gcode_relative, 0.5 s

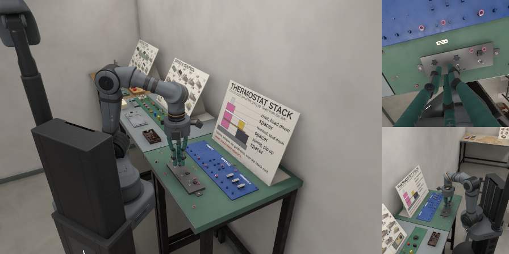R 265 -120 56, 1 0 -100, -4 -100 0, 19. Base. Camera -506 -617 713, 76 43 -48, 49 -87 -1

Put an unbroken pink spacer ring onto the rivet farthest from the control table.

G91 G1 X-24.7 Y-58.9 Z-5.7 A-0.1 B-0.1 C0.1 S19.0
